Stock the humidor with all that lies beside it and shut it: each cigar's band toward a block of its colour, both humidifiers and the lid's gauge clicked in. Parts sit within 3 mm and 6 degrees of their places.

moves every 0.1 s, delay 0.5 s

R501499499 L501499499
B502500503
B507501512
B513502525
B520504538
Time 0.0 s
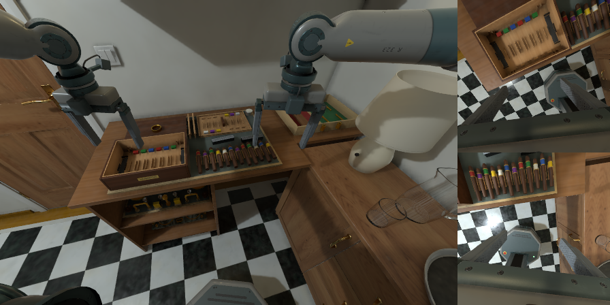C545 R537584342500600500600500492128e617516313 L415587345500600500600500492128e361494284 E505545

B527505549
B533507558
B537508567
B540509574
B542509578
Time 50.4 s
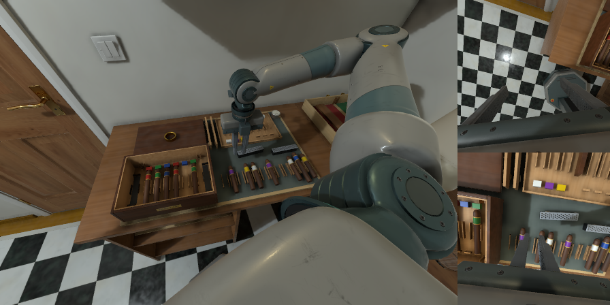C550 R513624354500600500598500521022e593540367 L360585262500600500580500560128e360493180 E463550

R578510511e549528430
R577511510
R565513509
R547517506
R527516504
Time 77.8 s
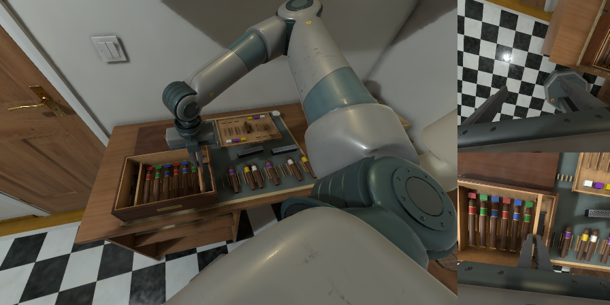C550 R473621337499600505598500521007e543529376 L360586262500600500580500560128e361493180 E463550

R501525499
R501520500
R501512499
hold
hold
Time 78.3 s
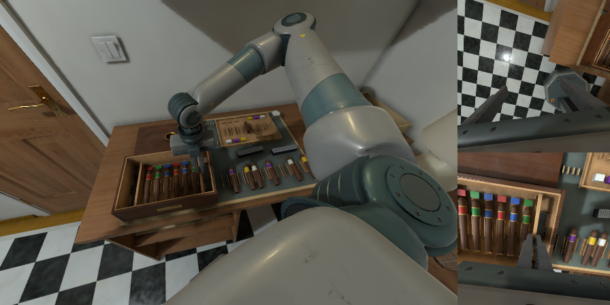C550 R473632337500600500598500521007e543537377 L361585262500600500580500560128e361493180 E463550

R501499500
hold
hold
R501499500500500500510
hold
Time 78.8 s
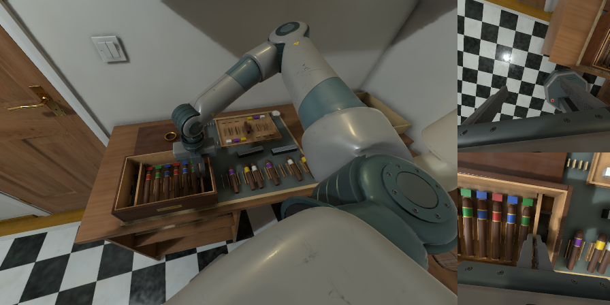C550 R473638337500600500598500521007e542541378 L361585262500600500580500560128e361493180 E463550

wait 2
R501492500
R501478500
R506463503
R514452507500499500500
R530458517e545475495
R547473529500497500500e567488493
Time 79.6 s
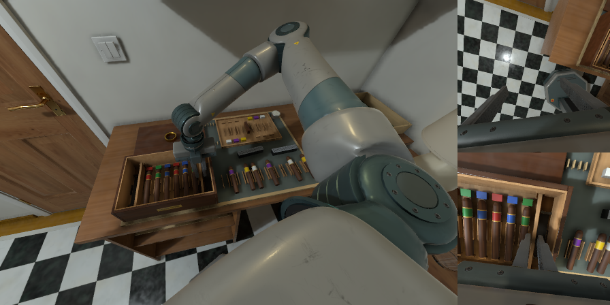C550 R473638337500600500598500521017e542541378 L361585262500600500580500560128e361493180 E463550

R562492539500497499500e582502490
R569506543500496499500e586513485
R570514544500496499500e585518480
R569518543500496499500e579522476
R567519543500496500500e576522471
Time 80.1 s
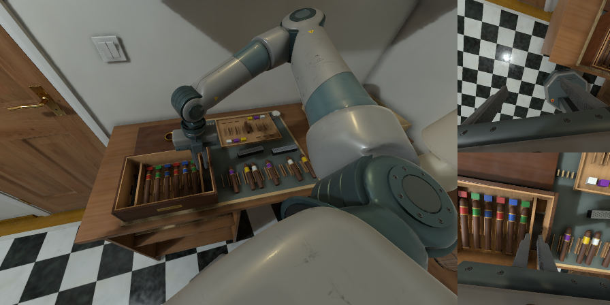C550 R477625340499600501598500521017e550533377 L361586262500600500580500560128e361493180 E463550

R566519542500496500500e567521469
R558520536
R542521526501498499500
R525519514
R511513506
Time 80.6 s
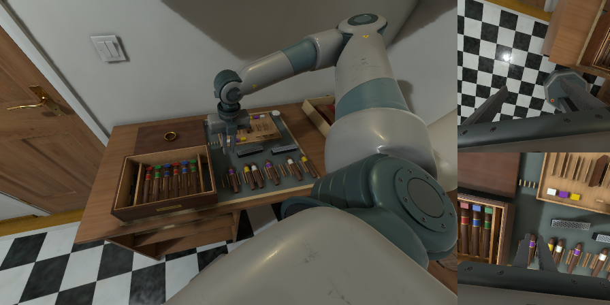C550 R502625357500600500596500526017e584537370 L360585262500600500580500560128e360493180 E463550

hold
hold
hold
hold
hold
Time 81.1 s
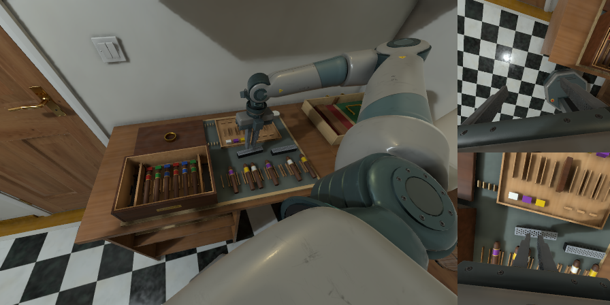C550 R523635371499600499595501530017e605545360 L360585262500600500580500560128e360493180 E463550

hold
R499498499
hold
hold
hold
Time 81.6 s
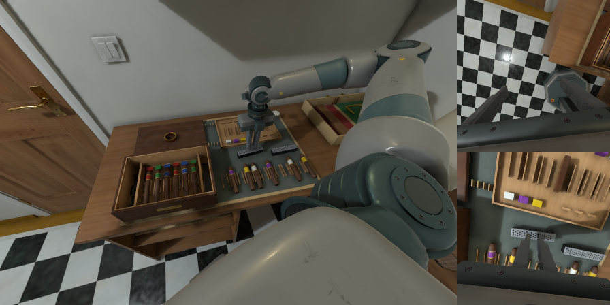C550 R525636371500600500595500530017e606546359 L360586262500600500580500560128e360493180 E463550

R500499499500500500540
R500499499500500500540
R500499499500500500540
R500499499500500500540
R501499499500500500540
R501499499500500500533
hold
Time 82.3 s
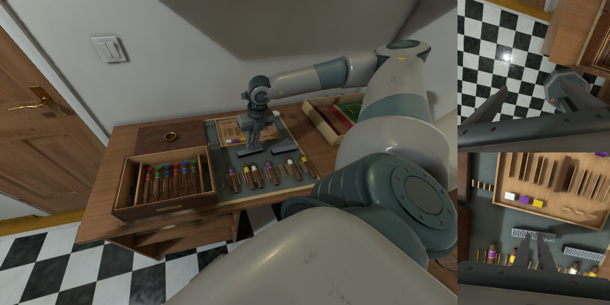C550 R524636371500600500595500530026e606546360 L360586262500600500580500560128e360493180 E463550

hold
R500501499
R500509499
R500519499500499500500
R500523499
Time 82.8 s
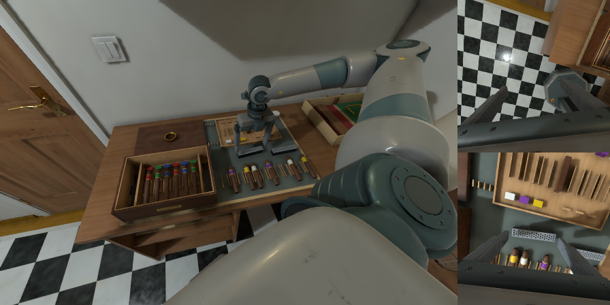C550 R524636371500600500595500530128e606546360 L360586262500600500580500560128e360493180 E463550

R500520499
R500512500
hold
R500501499
hold
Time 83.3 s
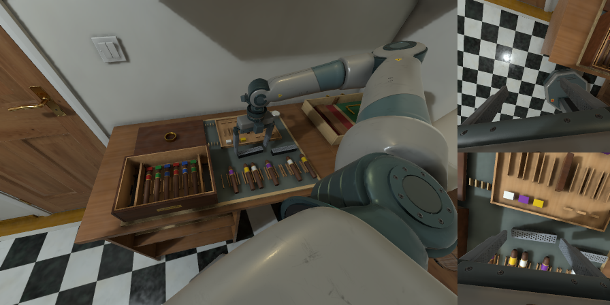C550 R524640371500600500595500531128e605546360 L360586262500600500580500560128e360493181 E463550

hold
R500499499501500500460
R500499499501500500460
R501499499500500500460
R501499499500500500490
R500492499500500500490
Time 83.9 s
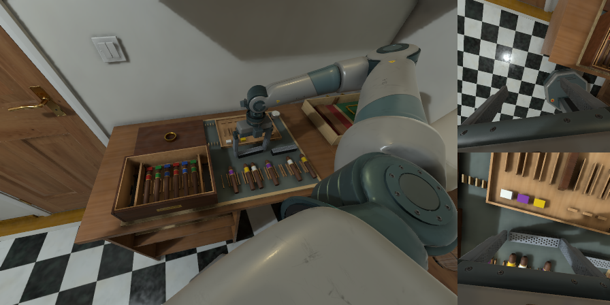C550 R524644371500600500595500531128e604548361 L360586262500600500580500560128e360493180 E463550

R499480499500500500490
R489466495500496500500
R473458488500490500500e481481511
R454456480500483500500e459474522
R441458475500478500500e444470527
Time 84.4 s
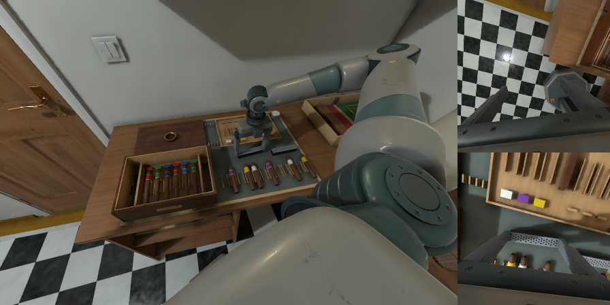C550 R524644371500600500595500531119e604548361 L360586262500600500580500560128e360493180 E463550

R433462472500476500500e432469528
R429469469500474500500
R426476468500473500500
R425484467499472501500
R423491467499471501500e410487514
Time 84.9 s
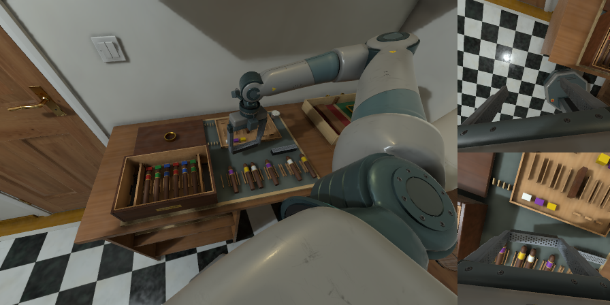C550 R514630367500600500591500542119e599543363 L360585262500600500580500560128e360493180 E463550

R423496467499471501500e411492509
R423498467500471501500e408493502
R423498467500472501500e412498497
R423498467500472501500e413501491
R423497466500472501500e416502486
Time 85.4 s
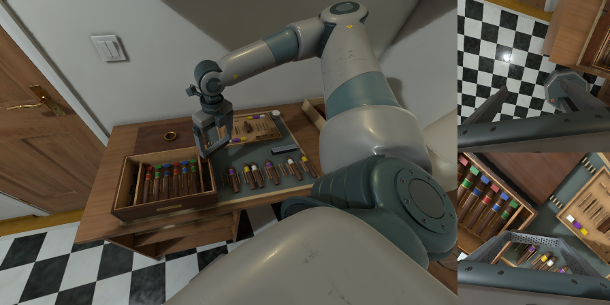C550 R485619355501600500568499573119e568531374 L360585262500600500580500560128e361493180 E463550

R423498467500471501500e418504481
R424498467500471501500e422506477
R425498468500472501500e425509473
R426498469500472501500e429510469
R436502473500476501500
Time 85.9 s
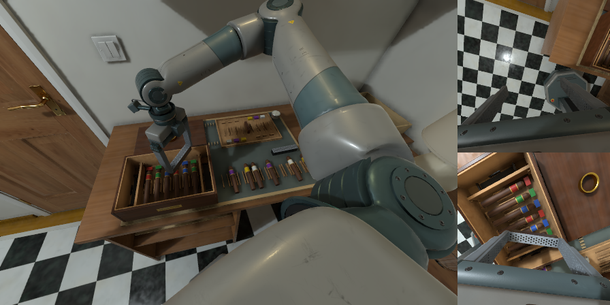C550 R453618342501600500533500594119e531529375 L361585262500600500580500560128e361493180 E463550

R452507480500482502500
R472509489500489502500
R488507496
hold
hold
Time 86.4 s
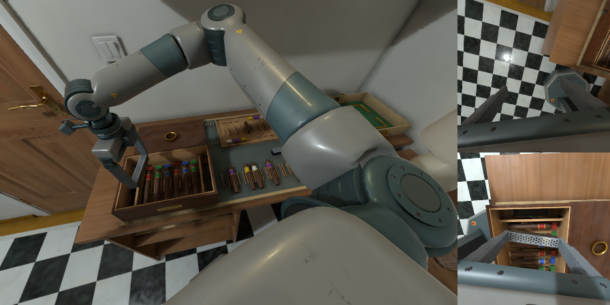C550 R421618328501600500492501600119e498531365 L361585262500600500580500560128e361493180 E463550

hold
hold
hold
hold
R503499500
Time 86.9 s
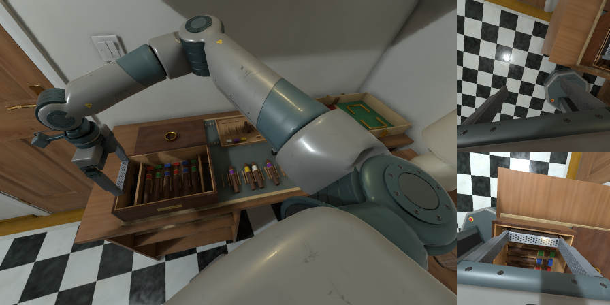C550 R411621324500600499479500598119e487535359 L361585262500600500580500560128e361493180 E463550

R504499501
hold
hold
hold
hold
R502508499500500502500
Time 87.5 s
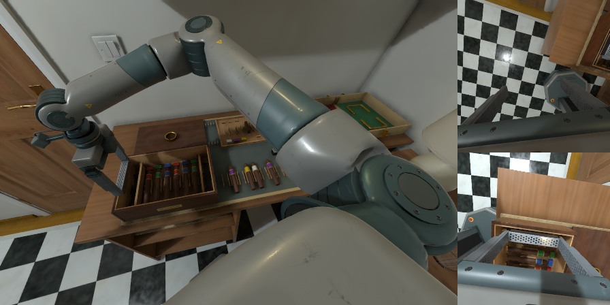C550 R411621324500600500479500598119e487535359 L361585262500600500580500560128e361493180 E463550

R502518499500500503500
R502530500499500505500
R502536501499500506500
R502536501499500507500
R502532499499500506500
R501523499
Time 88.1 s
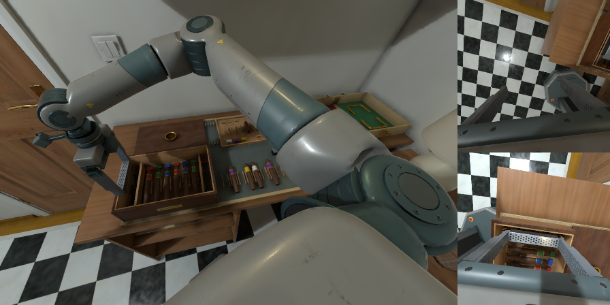C550 R411621325499600500479500598119e487535360 L361585262500600500580500560128e361493180 E463550

R501515499
R502507500
R504502500
R504501501501500497500
R502501500501500494500
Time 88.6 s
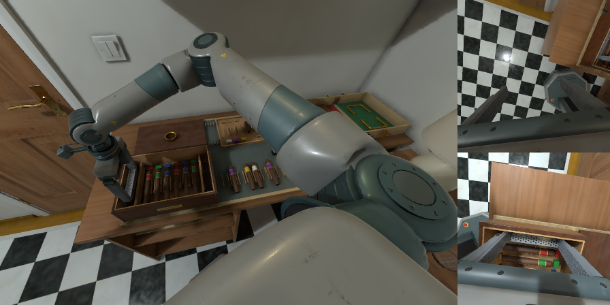C550 R412635325492600498480500598119e490544363 L361585262500600500580500560128e361493180 E463550

R501503500502500492500
R501505499502500492500
R501504499e485500490
Le500499504
hold
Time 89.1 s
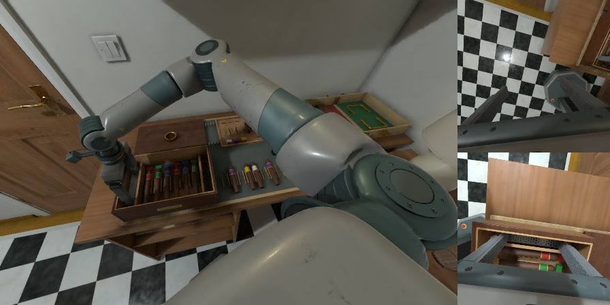C550 R412639325491600498479500598119e491547363 L361585262500600500580500560128e361493180 E463550

hold
hold
hold
R502506500
R502511500
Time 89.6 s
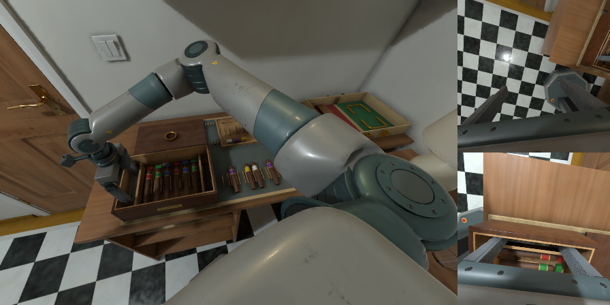C550 R412640325500600500479500598119e485546359 L361585262500600500580500560128e362493180 E463550

R502515500
R502518500
hold
hold
R502511500
R502505500
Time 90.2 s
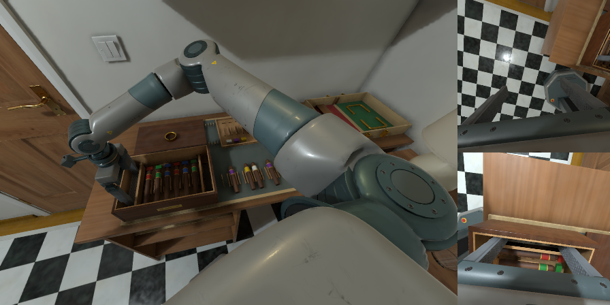C550 R411641325499600500479500598119e485546360 L361585262500600500580500560128e361492181 E463550

R502501500
R502499500
R502498500
hold
hold
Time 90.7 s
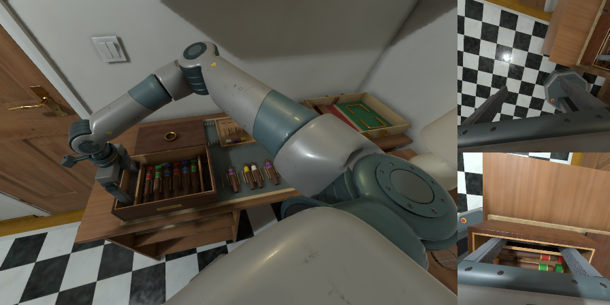C550 R410641326499600500479500598119e484547360 L360585263500600500580500560128e360493182 E463550

hold
R502498499500500500510
hold
hold
hold
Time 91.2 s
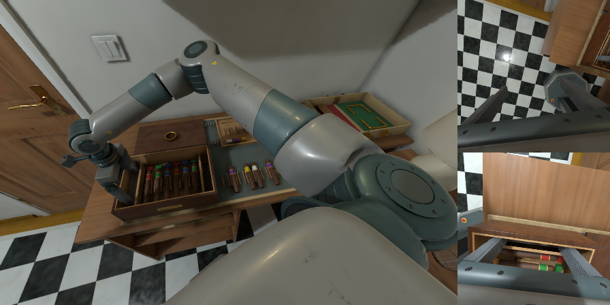C550 R412641325500600500479500598119e485546359 L361585262500600500580500560128e362492181 E463550

R501497500
R501485500
R503469501500501500500
R513453504500504500500
R528447508500508500500
R548458515500513500500
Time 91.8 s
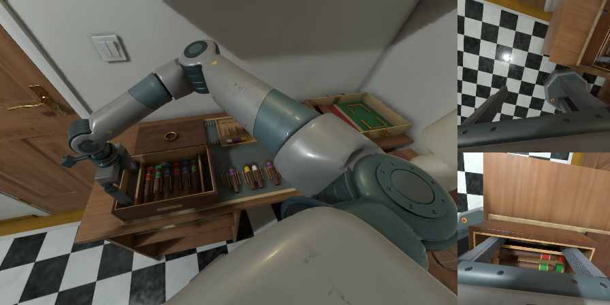C550 R412641325500600500479500598128e485546359 L361585262500600500580500560128e361492180 E463550

R566476521499518500500e558477527
R576491524499521500500e567487529
R580497525499523499500e572491527
R581499525500523499500e574495523
R581500525500523499500e577498519
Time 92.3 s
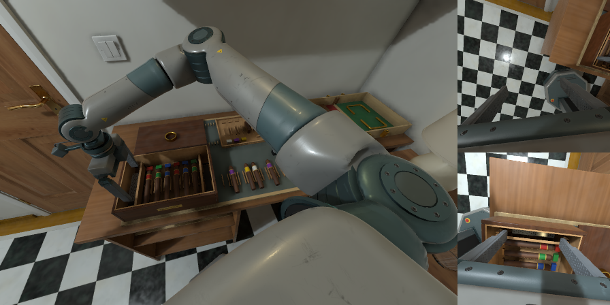C550 R415628326500600500483500599128e489538362 L361585262500600500580500560128e362492180 E463550

R581500525500523499500e581499515
R582500525499523499500e585502510
R582500526499523499500e589504505
R582500526500523499500e591506499
R581501525500523499500e590506492
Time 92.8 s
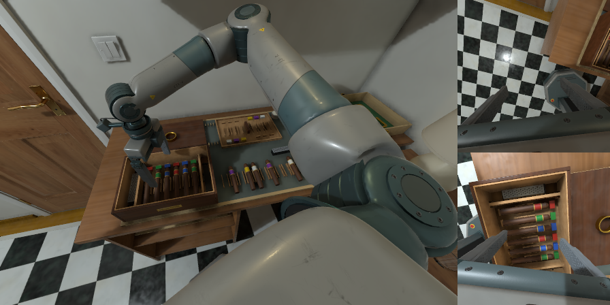C550 R443622335499600500512500599128e516531372 L361585262500600500580500560128e361493180 E463550

R581501525500523499500
R580502525500523499500
R580504525500523499500
R580507525500522499500
R580510524500522499500e584524459
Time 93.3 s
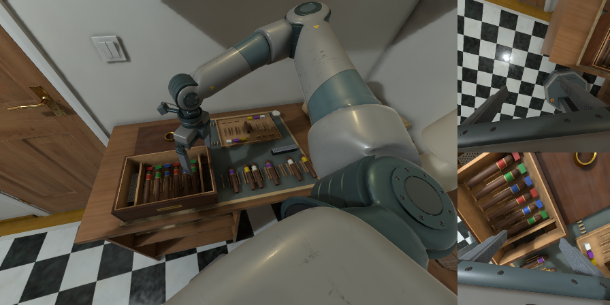C550 R476622346499600500543500590128e553532376 L361585262500600500580500560128e361493180 E463550

R580511524500522499500e579526453
R579511524501523499500e574526448
R579512525501523499500
R578511525501523499500
R578511525500522499500
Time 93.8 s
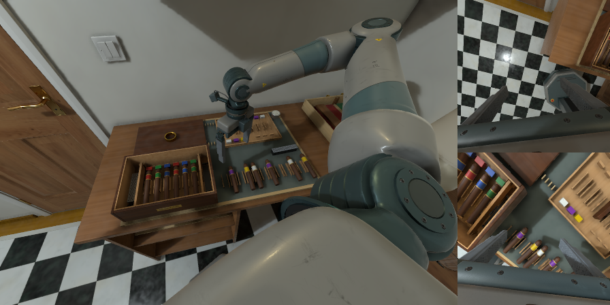C550 R509624357499600500570501571128e592538367 L360585262500600500580500560128e361493180 E463550

R574511523500521499500
R558514518500516499500
R539517511501511499500e515514476
R520513506e506507490
hold
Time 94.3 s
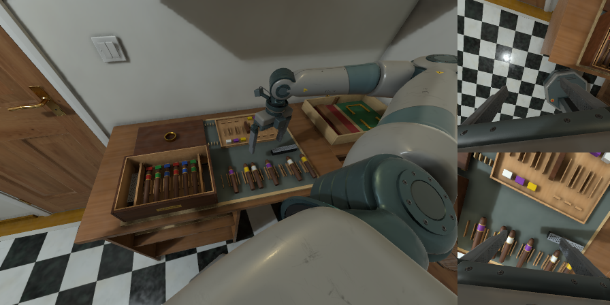C550 R541629367499600500589501545128e623550345 L360585262500600500580500560128e360493181 E463550

hold
hold
R500499499
hold
hold
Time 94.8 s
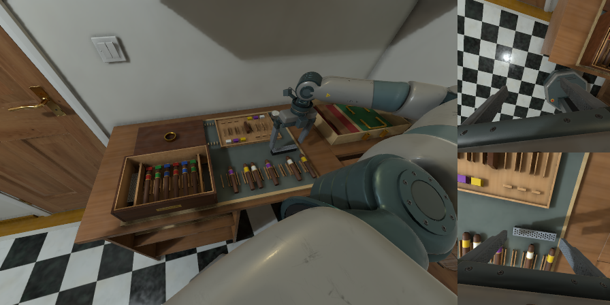C550 R563635374500600500597501525128e635558329 L360585262500600500580500560128e360493181 E463550

R499499499
R498499499
hold
hold
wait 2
R499509498
